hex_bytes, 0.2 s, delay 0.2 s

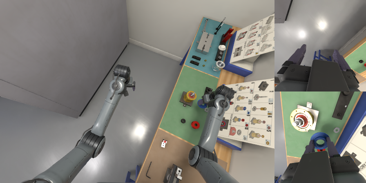R 470 787 217, 0 100 0, 100 0 -1, 43. L -75 711 299, 0 100 0, 100 0 -2, 94. Base. Camera 928, 0 93 36, 100 0 0

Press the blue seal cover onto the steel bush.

9726F8796800800800A5A800800800800800800000800800800
